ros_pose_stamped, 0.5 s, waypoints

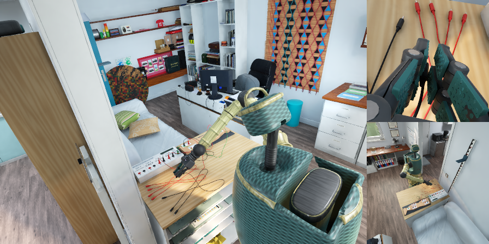R 689 45 935, 31 72 -62, 92 -39 0, 11. Base. Camera -257 654 1954, 69 -54 -48, -66 -74 -13
pose: {position: {x: 0.6888, y: 0.0454, z: 0.9351}, orientation: {x: -0.750, y: -0.496, z: -0.364, w: 0.242}}
gripper: {position: 0.0109}
base: {forward: 0.0000, left: 0.0000, turn_left: 0.000}

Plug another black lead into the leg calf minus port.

pose: {position: {x: 0.7471, y: -0.1340, z: 0.9633}, orientation: {x: -0.797, y: -0.547, z: -0.211, w: 0.147}}
gripper: {position: 0.0000}
